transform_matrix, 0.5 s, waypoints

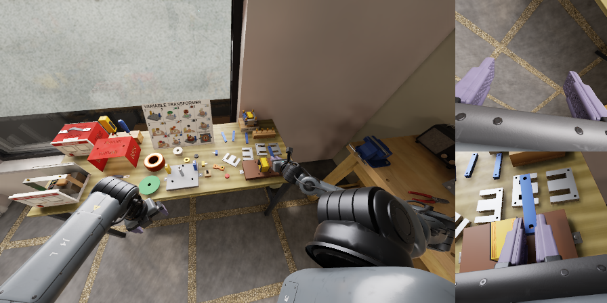R 235 -623 972, 50 -63 -59, -78 -62 0, 16. L 533 -39 1031, 0 -1 -100, -33 -94 1, 94. Base. Head -58 52. Camera 200 -64 1671, 33 -52 -79, -85 -53 0
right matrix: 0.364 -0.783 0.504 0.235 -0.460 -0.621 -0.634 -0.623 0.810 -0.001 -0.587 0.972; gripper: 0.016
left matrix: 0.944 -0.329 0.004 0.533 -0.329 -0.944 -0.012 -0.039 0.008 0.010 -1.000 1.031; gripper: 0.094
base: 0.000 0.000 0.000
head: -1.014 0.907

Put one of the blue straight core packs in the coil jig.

right matrix: 0.374 -0.771 0.516 0.212 -0.452 -0.637 -0.624 -0.588 0.810 0.000 -0.587 0.920; gripper: 0.000
left matrix: 0.944 -0.329 0.005 0.533 -0.329 -0.944 -0.011 -0.039 0.009 0.009 -1.000 1.030
base: 0.000 0.000 0.001
